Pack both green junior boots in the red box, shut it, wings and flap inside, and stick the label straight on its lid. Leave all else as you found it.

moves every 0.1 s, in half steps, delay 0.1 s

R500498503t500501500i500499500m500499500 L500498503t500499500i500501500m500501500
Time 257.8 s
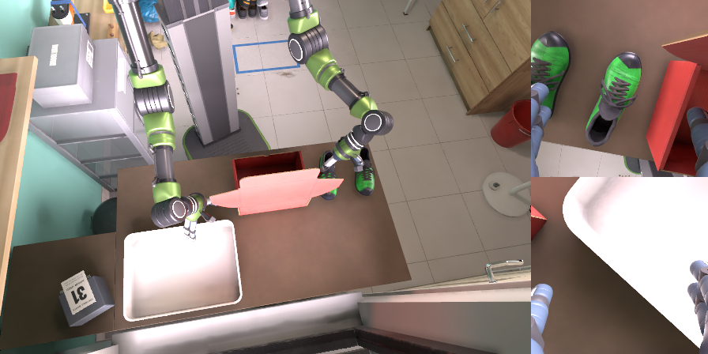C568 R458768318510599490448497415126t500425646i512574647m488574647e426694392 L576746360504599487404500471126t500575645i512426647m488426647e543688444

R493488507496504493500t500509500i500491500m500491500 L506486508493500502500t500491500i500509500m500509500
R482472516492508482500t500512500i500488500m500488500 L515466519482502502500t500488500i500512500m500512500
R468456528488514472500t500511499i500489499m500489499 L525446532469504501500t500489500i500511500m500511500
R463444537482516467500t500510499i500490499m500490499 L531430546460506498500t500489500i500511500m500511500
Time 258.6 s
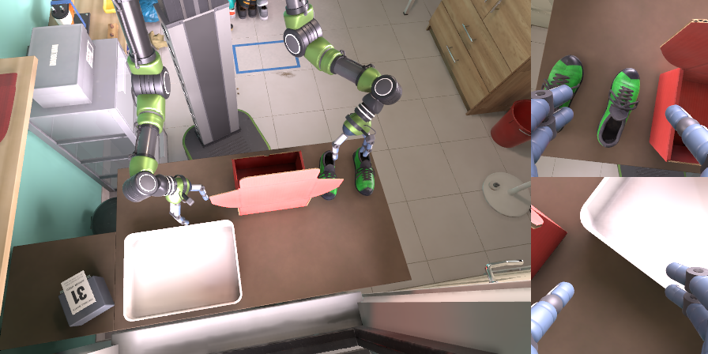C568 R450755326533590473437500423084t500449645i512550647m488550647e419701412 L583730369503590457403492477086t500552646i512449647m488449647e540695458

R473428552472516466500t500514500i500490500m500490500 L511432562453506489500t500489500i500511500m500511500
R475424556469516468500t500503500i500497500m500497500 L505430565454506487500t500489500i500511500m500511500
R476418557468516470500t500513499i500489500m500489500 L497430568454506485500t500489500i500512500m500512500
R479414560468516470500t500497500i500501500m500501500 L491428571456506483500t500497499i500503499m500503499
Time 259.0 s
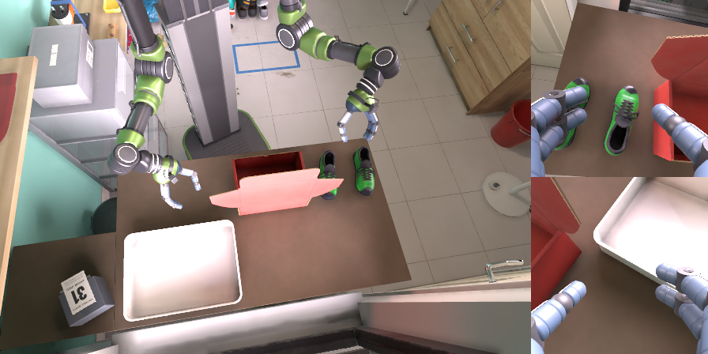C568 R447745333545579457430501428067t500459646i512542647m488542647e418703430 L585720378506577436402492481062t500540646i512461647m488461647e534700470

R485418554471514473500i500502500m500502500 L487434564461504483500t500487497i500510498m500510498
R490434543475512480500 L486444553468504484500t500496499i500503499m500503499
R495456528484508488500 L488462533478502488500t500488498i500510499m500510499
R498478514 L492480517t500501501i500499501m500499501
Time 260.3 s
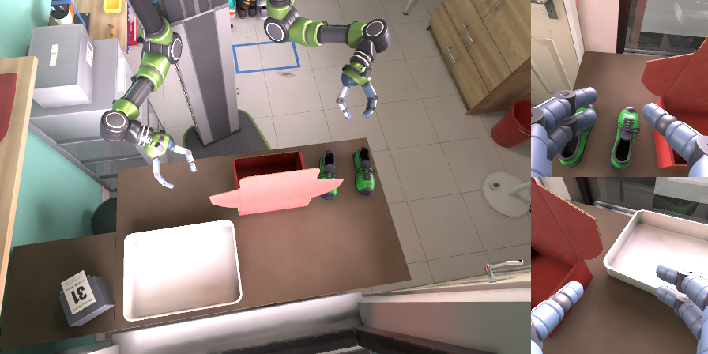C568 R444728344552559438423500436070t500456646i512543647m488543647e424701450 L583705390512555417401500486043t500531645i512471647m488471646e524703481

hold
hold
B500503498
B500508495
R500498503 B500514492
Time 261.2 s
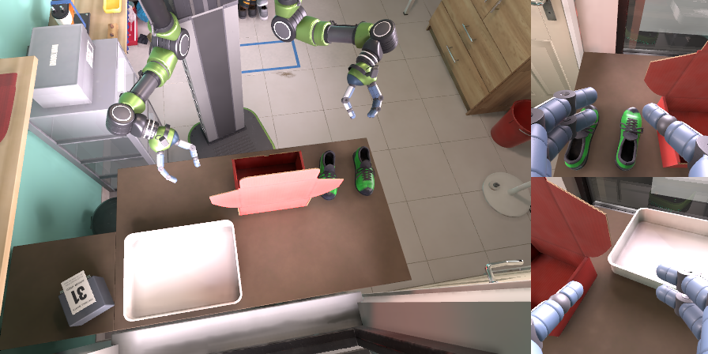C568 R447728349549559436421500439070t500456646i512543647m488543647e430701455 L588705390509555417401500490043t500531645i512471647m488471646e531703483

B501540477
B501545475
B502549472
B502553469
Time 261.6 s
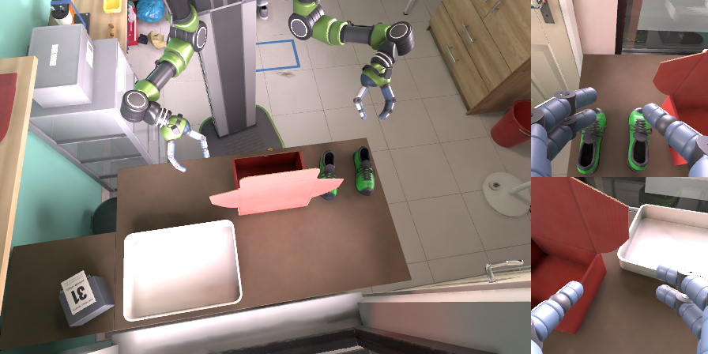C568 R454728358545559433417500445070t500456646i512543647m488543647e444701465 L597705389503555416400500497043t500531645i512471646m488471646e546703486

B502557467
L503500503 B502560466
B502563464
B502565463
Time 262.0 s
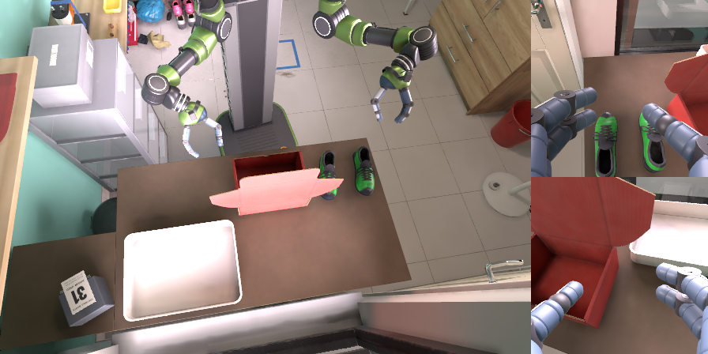C568 R464728370538559428412500453070t500456646i512543647m488543647e464701477 L610705387494555417400500507043t500531645i512471646m488471646e568703488

B502567462
B502568461
B503569460
B503570459
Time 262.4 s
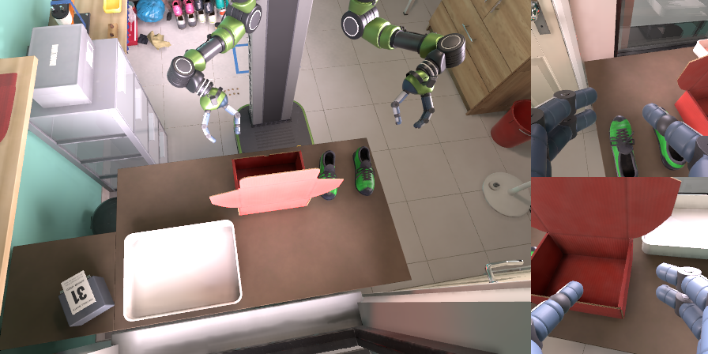C568 R478728383529559425407500464070t500456646i512543647m488543647e490701489 L625705383485555418402500519043t500531645i512471646m488471646e595703488

B503571459
B502570460
B503569461
B503568461
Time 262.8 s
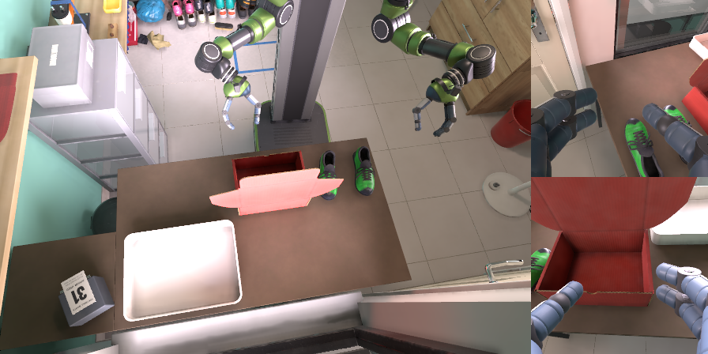C568 R494728395520559422403500475070t500456646i512543647m488543647e519701498 L640705376475555420405500530043t500531645i512471646m488471646e622703484

B502566462
B502563464
B502561465
B502558466
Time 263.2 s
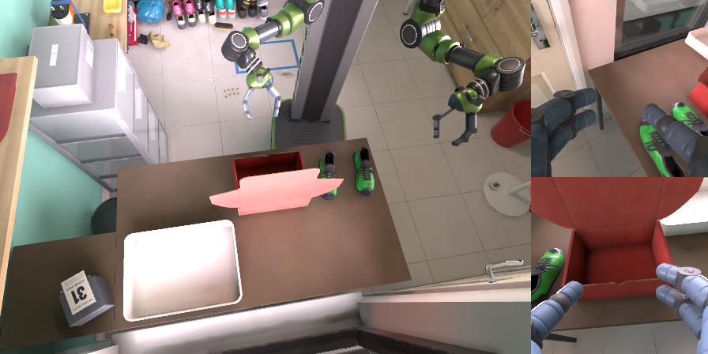C568 R510728403511559420401500486070t500456646i512543647m488543647e546701504 L653705369466555424409500541043t500531645i512471647m488471646e648703478

B502555468
B502551471
B501547474
B501542476
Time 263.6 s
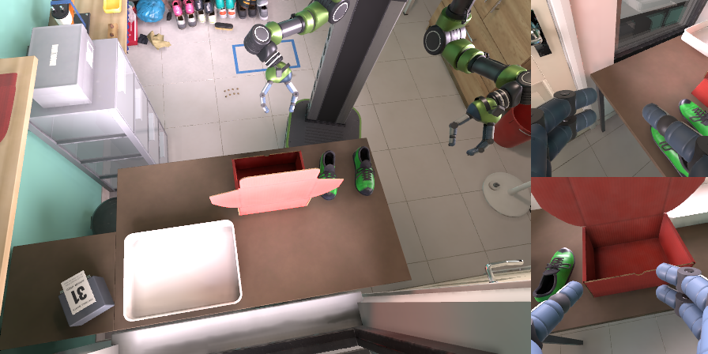C568 R524728409503559419400500496070t500456646i512543647m488543647e570701506 L663705362459555427413500549043t500531645i512471647m488471647e668703470

B501538478
B500533481
B500527484
B500522487
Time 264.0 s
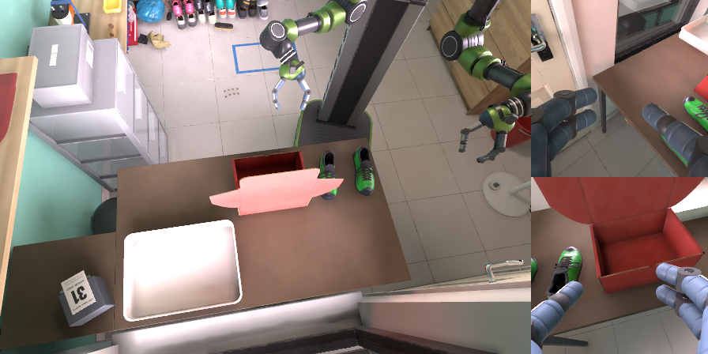C568 R533728412498559419400500502070t500456646i512543647m488543647e586701506 L669706356454555430416500554043t500531645i512471647m488471647e682703464

B500517491
B500511494
hold
hold
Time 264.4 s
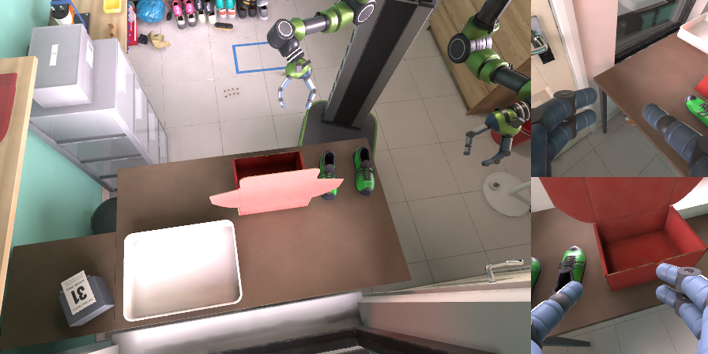C568 R537728414496559419400500505070t500456646i512543647m488543647e594701506 L671706354453555431418500557043t500531645i512471646m488471647e688703461

hold
hold
hold
hold
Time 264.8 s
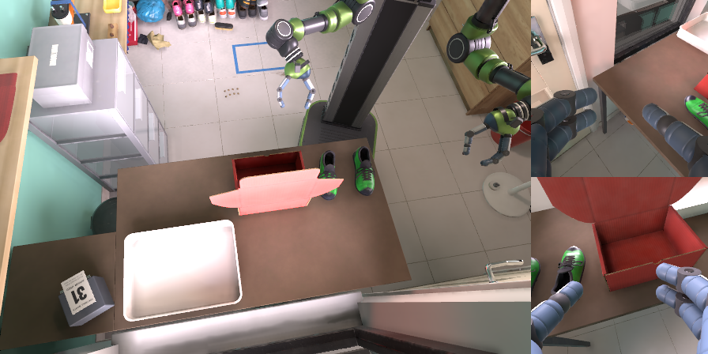C568 R536728414496559419400500505070t500456646i512543647m488543647e594701506 L670705354453555431418500557043t500531645i512471647m488471647e688703461

hold
R501504501 L501504501
R499518501e500518500 L499516501e500518500
R499534501e500536500 L497534503e500536500
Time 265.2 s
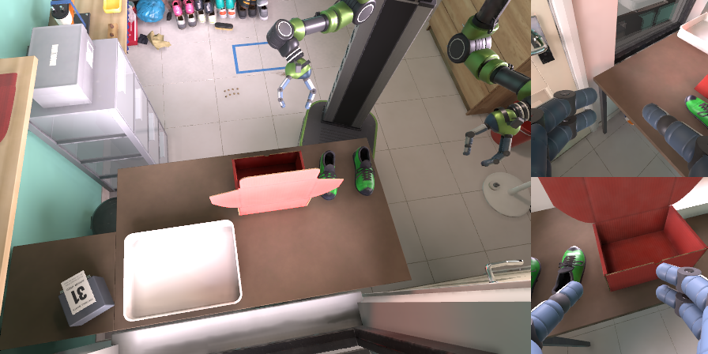C568 R537728414496559419400500505070t500456646i512543647m488543647e594701506 L671706354453555431418500557043t500531645i512471647m488471646e688703461

R500552503e500550500 L499552504e499550501
R500560503e500554500 L500560503e500554503
R500562503e500554500 L501562501e500554503
R500558503e500554500 L501558501e499554501
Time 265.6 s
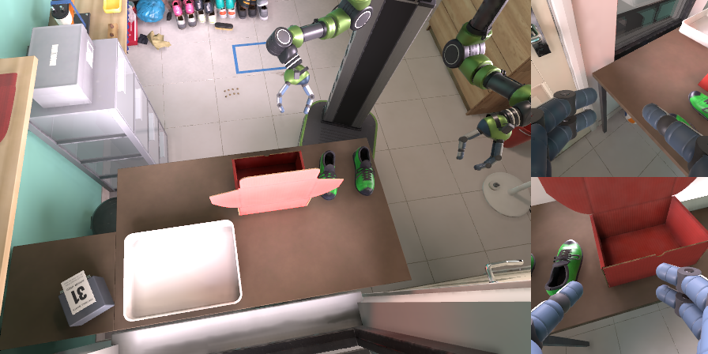C568 R537737414496559419400500504070t500456646i512543647m488543647e594708506 L671715354453555431418500557043t500531645i512471647m488471646e688709461

R500552503e500554500 L500552503e500554500
R500552503e500554500 L500552503e500554500
R500550503e500554500 L500550503e500554500
R500550500e500554500 L500548503e501554499
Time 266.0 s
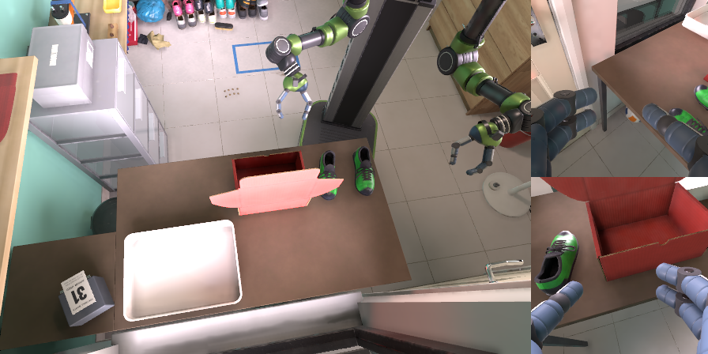C568 R537747414496559419400500505070t500456646i512543647m488543647e594717506 L671724354453555431418500557043t500531645i512471647m488471647e688719462

R500540500e499554499 L500540503e501554496
R500526500e499540499 L500524503e501538496
R500510503
hold
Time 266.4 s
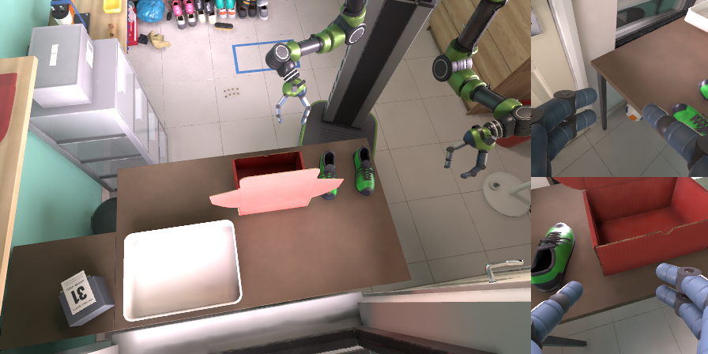C568 R537753414496559419400500505070t500456646i512543647m488543647e594726506 L671731354453555431417500556043t500531645i512471647m488471647e688727461

hold
hold
hold
R516502485503500500500
R536504468508498500500 L500500500
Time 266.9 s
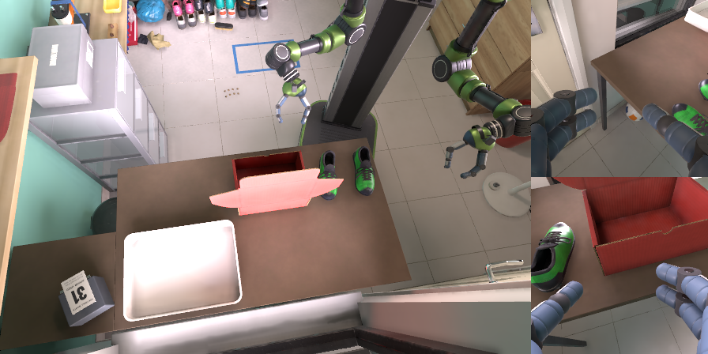C568 R537753414496559419400500505070t500456646i512543647m488543647e594727506 L671731354453555431418500557043t500531645i512471647m488471647e688728461

R561506447511498500500
R577506432514498500500
R588506424517498499500
R591506421517496499500
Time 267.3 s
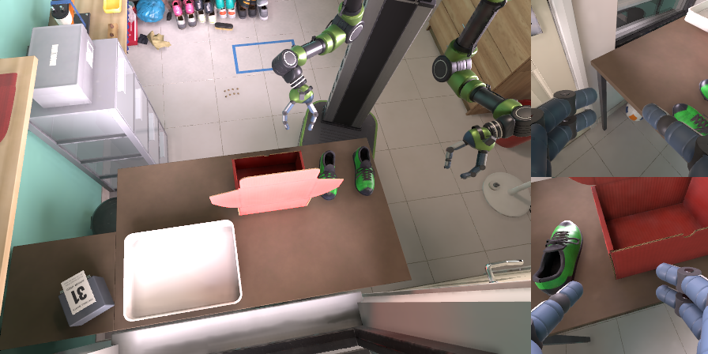C568 R545754406497564423400500504070t500456646i512543647m488543647e592727509 L671731354453555431418500557043t500531645i512471647m488471647e688728461

R592508419517496499500
R592508419518496498500
R592508419518498498500
R588508424517498499500
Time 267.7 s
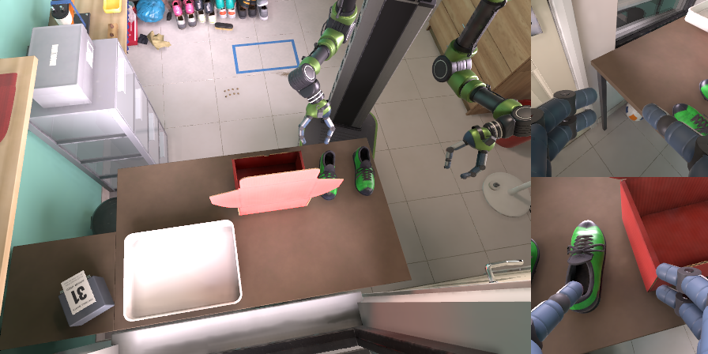C568 R560756392498572430400500502070t500456646i512543647m488543647e584728507 L671731354453555431417500557043t500531645i512471647m488471647e688728461

R574506435514498500500
R556504451511496500500
R534500472
hold
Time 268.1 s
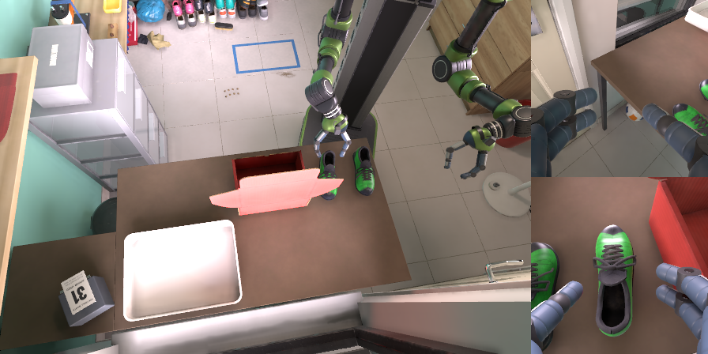C568 R574758380499578438400499501070t500456646i512543647m488543647e578729498 L671731354453555431417500557043t500531645i512471647m488471647e688728461

hold
hold
hold
R499500501
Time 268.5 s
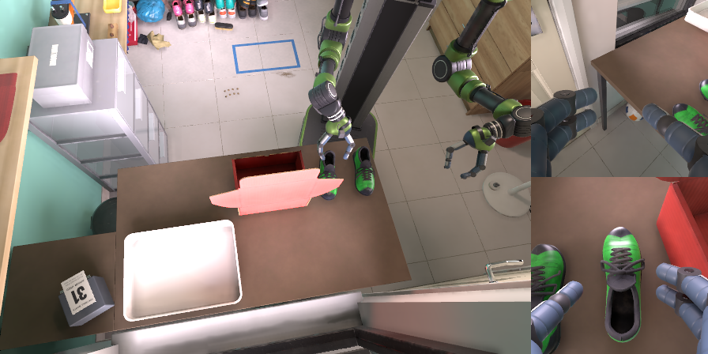C568 R576758379500579438400500500070t500456646i512543647m488543647e578729496 L671731354453555431418500557043t500531645i512471647m488471647e688728461

R497502500
R496502502
hold
hold
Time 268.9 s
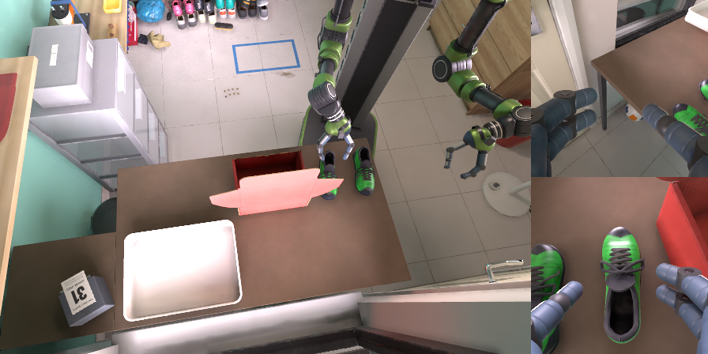C568 R575758378500579438400500500070t500456646i512543647m488543647e578729496 L671731354453555431418500557043t500531645i512471647m488471647e688728461

hold
R498524496500504500500
R500552489500506500500
R499576483500506500500
R498584482500506500500
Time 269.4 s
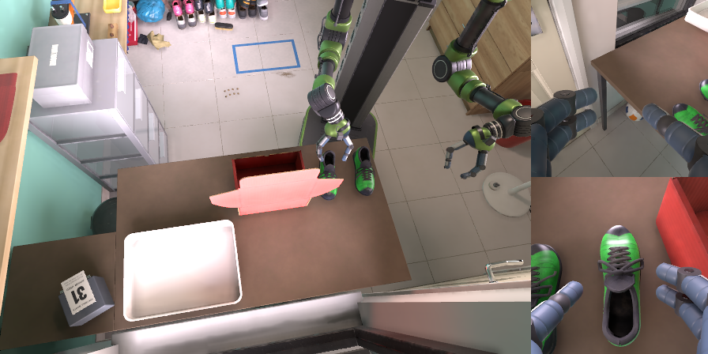C568 R575761378499579439400500502070t500456646i512543647m488543647e578729496 L671731354453555431418500557043t500531645i512471647m488471647e688728461

R497584483
R498580484
R500572486
R500560489
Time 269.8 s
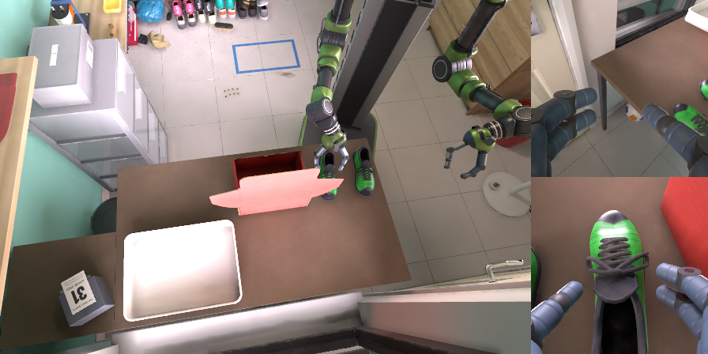C568 R575776374497579439400500504070t500456646i512543647m488543647e577729494 L671731354453555431418500557043t500531645i512471647m488471647e688728461

R500540494
hold
hold
hold
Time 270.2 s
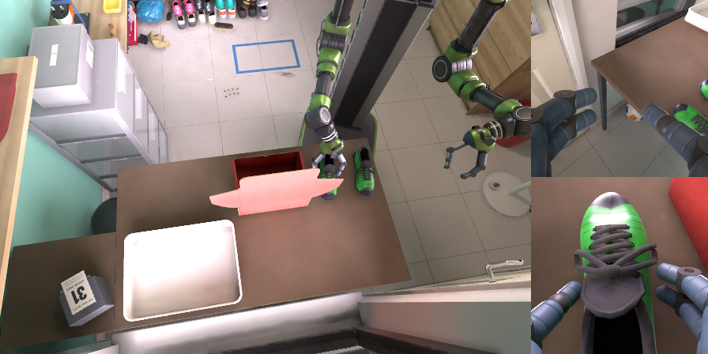C568 R575784373497579439400500504070t500456646i512543647m488543647e577729491 L671731354453555431418500557043t500531645i512471647m488471647e688728461

hold
hold
hold
R501498501
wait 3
Rt500504500i500496500m500496500
Rt500505500i500495500m500495500
Rt500505500i500495500m500495500
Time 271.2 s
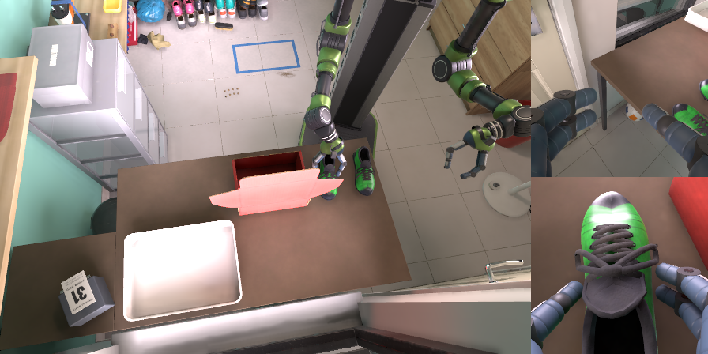C568 R575784373497579439400500504067t500458646i512541647m488541647e577729491 L671731354453555431418500557043t500531645i512471647m488471647e688728461

Rt500505500i500495500m500495500
Rt500505500i500495500m500495500
Rt500501500i500495500m500495500
Rt500504500i500498500m500497500
Rt500512498i500492499m500491499
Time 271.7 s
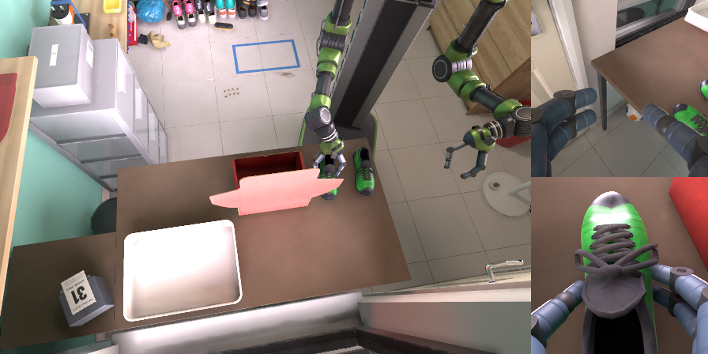C568 R575784373497579439400500504057t500462646i512536647m488536647e577729491 L671731354453555431418500557043t500531645i512471647m488471647e688728461

Rt500521495i500486497m500486497
Rt500523494i500483497m500483497
R499498501t500523494i500481496m500481496
Ri500481496m500481496
Rt500520495
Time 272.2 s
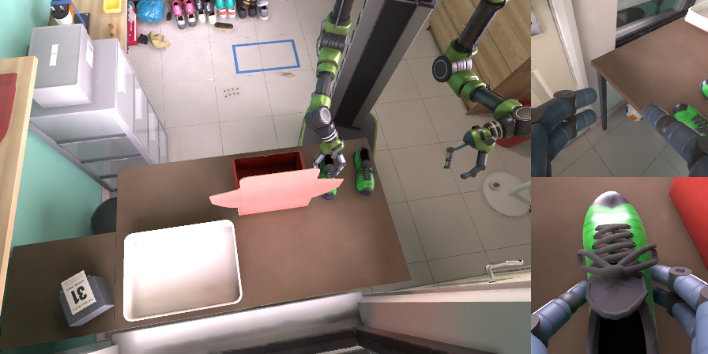C568 R575784373497579439400500504050t500467645i512534647m488534647e577729491 L671731354453555431418500557043t500531645i512471647m488471647e688728461

hold
hold
hold
R500484503
R500468503
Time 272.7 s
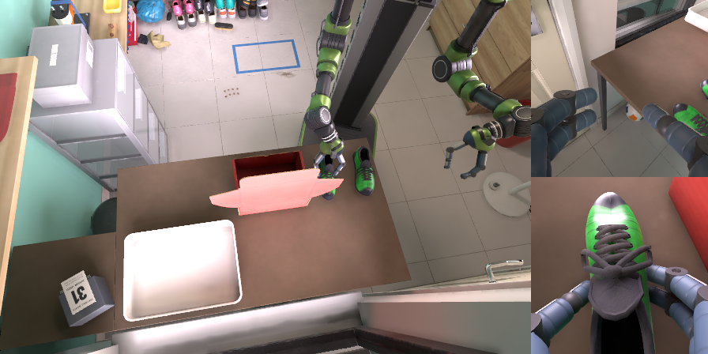C568 R575784372497579439400500504045t500470644i512531646m488531646e577729491 L671731354453555431418500557043t500531645i512471647m488471647e688728461

R500444508
R499426516500504500500t500520495i500483496m500481496
R495406523500510500500
R490392526500518500500
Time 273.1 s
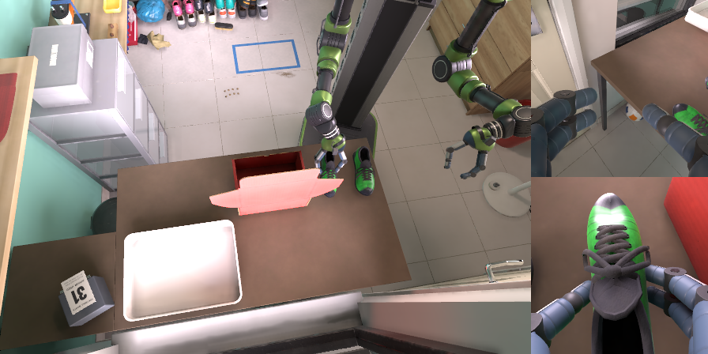C568 R575777373497579439400500505042t500471644i512530646m488530646e577729493 L671731354453555431418500557043t500531645i512471647m488471647e688728461

R480386525500528500500
R468390522499536499500
R452410513499542499500
R441434505499544501500
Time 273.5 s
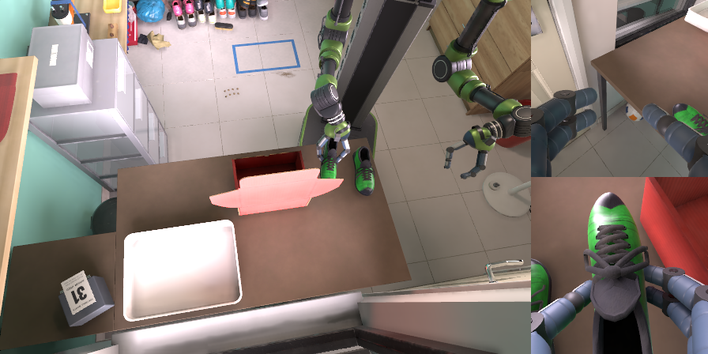C568 R572758377488579440402500519040t500472644i512528646m488529646e578729498 L671731354453555431418500557043t500531645i512471647m488471647e688728461

R432458497499546501500
R426474491499546501500
R422484487500548500500
R419490484500546500500
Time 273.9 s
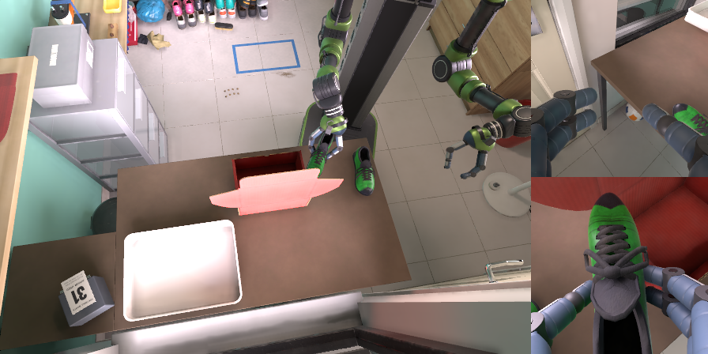C568 R560750377473579445410500544040t500472644i512528646m488529646e578729497 L671731354453555431418500557043t500531645i512471647m488471647e688728461

R419492484499546501500
R419496481499546501500
R421496476497548500500
R425498471496546499500
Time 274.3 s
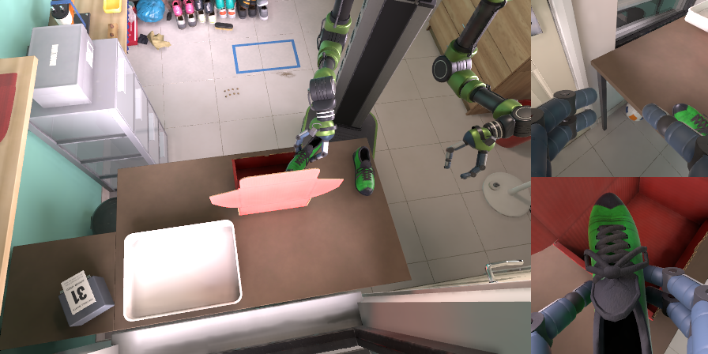C568 R548749375461579453423500564040t500472644i512528646m488529646e577729492 L671731354453555431418500557043t500531645i512471647m488471647e688728461

R429500464491546497500
R433502457490546496500
R439504448487544496500
R443506441484544493500
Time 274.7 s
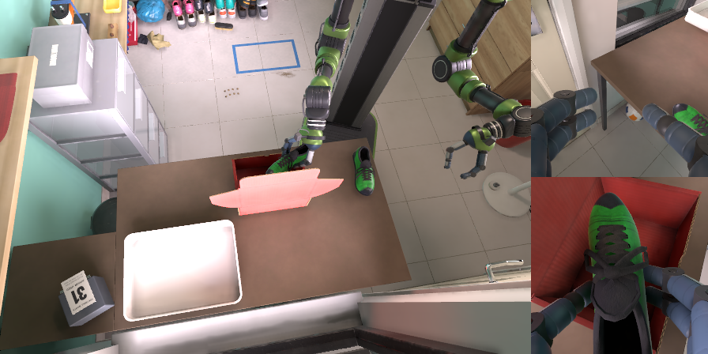C568 R533749369449579464447504584039t500472644i512528646m488529646e575728484 L671731354453555431418500557043t500531645i512471647m488471647e688728461

R450510434481542494500
R454510429481540494500
R461510433481536494500
R468508443483530495500
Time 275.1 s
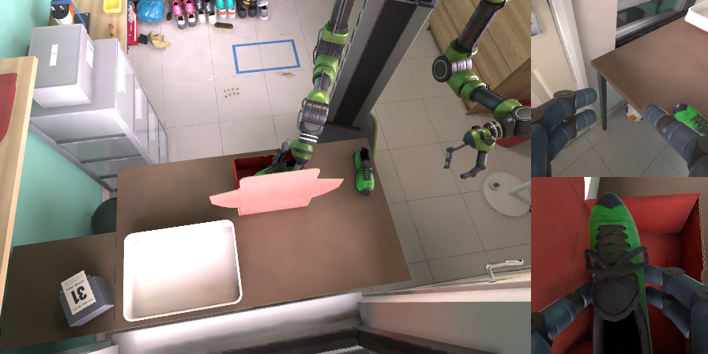C568 R525750359445578470467512594039t500472644i512528646m488529646e572726473 L671731354453555431418500557043t500531645i512471647m488471646e688728461

R480504462489520498500
hold
hold
hold
